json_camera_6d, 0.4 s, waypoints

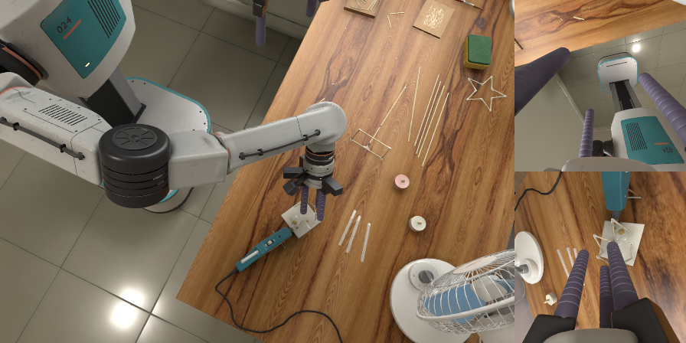R 141 96 934, 2 81 59, -100 -1 4, 35. L 35 -300 717, -1 29 96, -43 86 -27, 116. Camera 977, 1 -29 -96
{"right": {"position": [0.141, 0.096, 0.934], "rotation": [-0.038, 0.589, -0.807, -0.999, -0.008, 0.042], "gripper": 0.035}, "left": {"position": [0.035, -0.300, 0.717], "rotation": [0.903, 0.413, -0.118, -0.430, 0.862, -0.269], "gripper": 0.116}}

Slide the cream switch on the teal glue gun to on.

{"right": {"position": [0.082, 0.115, 0.870], "rotation": [0.066, 0.531, -0.845, -0.967, 0.243, 0.077], "gripper": 0.053}, "left": {"position": [0.034, -0.299, 0.716], "rotation": [0.903, 0.413, -0.120, -0.430, 0.862, -0.267], "gripper": 0.116}}
